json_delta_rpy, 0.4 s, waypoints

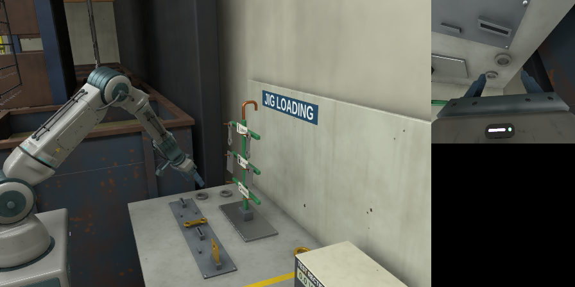R 641 314 86, 51 14 -85, -32 95 -4, 78. Base. Camera 274 -911 639, 34 89 -30, 93 -37 -5

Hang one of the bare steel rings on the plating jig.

{"arm": {"position": {"x": 29.2, "y": 8.4, "z": -69.3}, "rotation": {"roll": 1.5, "pitch": 0.7, "yaw": -2.3}}}
